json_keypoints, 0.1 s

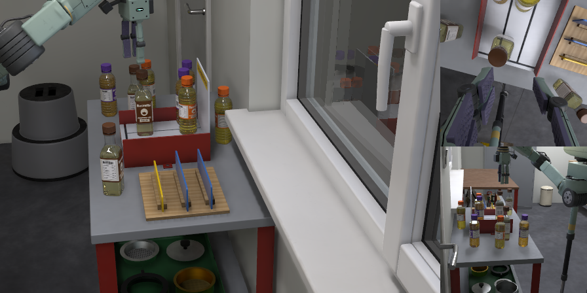R 573 -218 276, -1 0 -100, 3 -100 0, 50. Base. Camera 61 -1822 816, 38 82 -43, 91 -42 0
{"arm": {"points": [573.9, -217.3, 396.3, 571.9, -183.0, 276.2, 574.2, -252.4, 276.4]}, "base": [0.0, 0.0, 0.000]}

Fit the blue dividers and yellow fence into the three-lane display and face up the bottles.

{"arm": {"points": [592.1, -199.2, 397.3, 590.8, -164.5, 277.3, 593.0, -234.0, 277.3]}, "base": [-0.2, 0.0, 0.000]}
